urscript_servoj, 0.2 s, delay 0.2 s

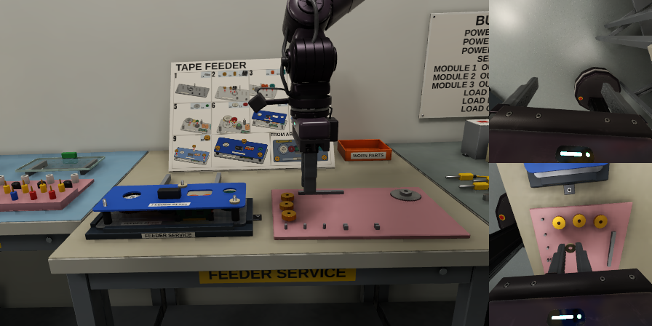R joints 52 62 -97 114 -57 -31 93, 299 -244 70, 0 0 -100, 64 -77 0, 16. L joints 73 58 -94 84 -71 -7 115, 485 355 159, 0 0 -100, 0 -100 0, 110. Torso joints 945. Base. Camera -14 278 307, 63 -71 -31, -76 -65 -4
servoj([0.9014, 1.0842, -1.6848, 1.9828, -0.9982, -0.5490, 1.6301]) # right
rq_move(217) # right
servoj([1.2825, 1.0174, -1.6332, 1.4708, -1.2469, -0.1180, 2.0096]) # left
rq_move(0) # left
set_torso([0.945])
set_base([0.000, 0.000, 0.0000])

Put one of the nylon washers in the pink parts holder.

servoj([0.8133, 1.0425, -1.7212, 1.8550, -0.8330, -0.5586, 1.4998]) # right
rq_move(254) # right
servoj([1.2827, 1.0175, -1.6333, 1.4718, -1.2469, -0.1187, 2.0105]) # left
